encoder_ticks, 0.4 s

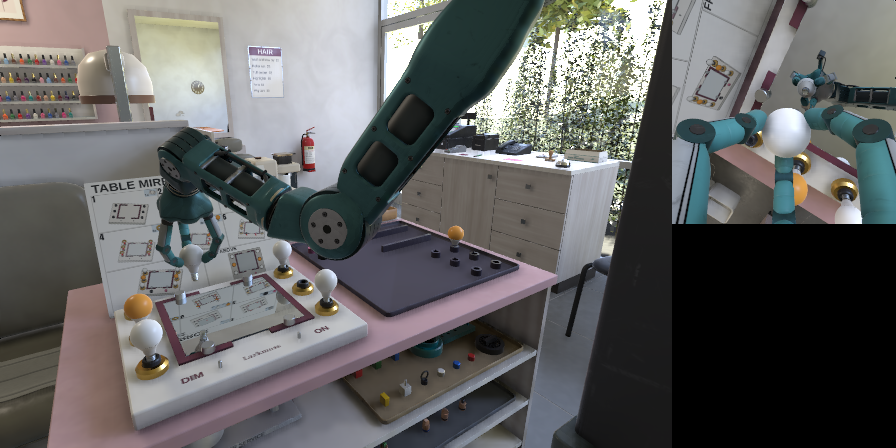R joints -36 28 86 -31 -69 -144, 569 259 149, 25 1 -97, -97 2 -25, 37, tips 0 -26 152, 25 15 152, -21 12 152. Torso joints 790. Base. Camera -177 359 427, 82 -48 -30, -51 -86 -2
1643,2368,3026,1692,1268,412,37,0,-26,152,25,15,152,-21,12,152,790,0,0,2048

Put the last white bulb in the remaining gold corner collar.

1588,2523,2713,1660,1416,493,22,0,-13,147,10,5,145,-6,3,145,790,0,0,2048
